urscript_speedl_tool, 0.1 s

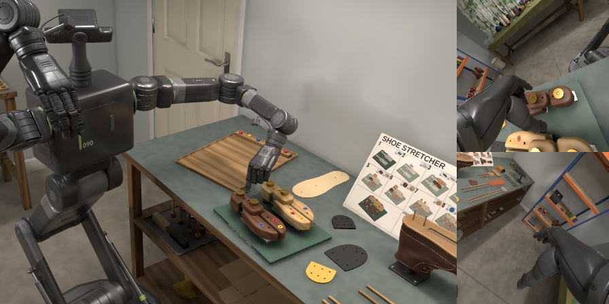R -316 445 928, 0 100 0, 74 0 -68, 96, tips 15 -12 123, 21 106 124, 4 106 125, -13 107 122, -28 104 102. L 142 870 1411, 0 100 1, 63 0 78, 57, tips 16 2 124, 15 -96 127, 6 -44 74, -10 -41 66, -21 -39 60. Base. Camera 1022, 3 47 88, 100 -6 0

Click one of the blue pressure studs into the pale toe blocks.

speedl(in_tool([0.005, -0.003, -0.002, 0.00, 0.00, 0.00]), a=5) # right
rq_move(0) # right
set_thumb([0.000, 0.000, 0.000]) # right
set_index([0.000, 0.000, 0.000]) # right
set_middle([0.000, 0.000, 0.000]) # right
set_ring([0.000, 0.000, 0.000]) # right
set_little([0.000, 0.000, 0.000]) # right
speedl(in_tool([0.105, 0.260, -0.001, 0.01, 0.00, -0.98]), a=5) # left
rq_move(139) # left
set_thumb([0.001, -0.031, -0.057]) # left
set_index([0.000, 0.000, 0.000]) # left
set_middle([0.000, 0.000, 0.000]) # left
set_ring([0.000, 0.000, 0.000]) # left
set_little([0.000, 0.000, 0.000]) # left
set_base([0.000, 0.000, 0.00])
